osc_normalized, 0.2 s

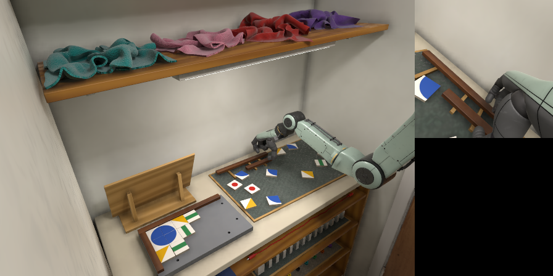R 705 83 64, 5 2 -100, 98 17 5, 35, tips 21 19 134, 21 93 136, 8 53 89, -14 48 79. Camera -152 783 769, 79 -38 -48, -46 -89 -6

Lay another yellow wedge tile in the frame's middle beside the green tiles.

[0.110, -0.335, 0.002, -0.003, 0.033, -0.273, 0.40, 0.000, 0.000, 0.000, 0.000, 0.000, 0.000, 0.000, 0.000, 0.000, 0.000, 0.000, 0.000]
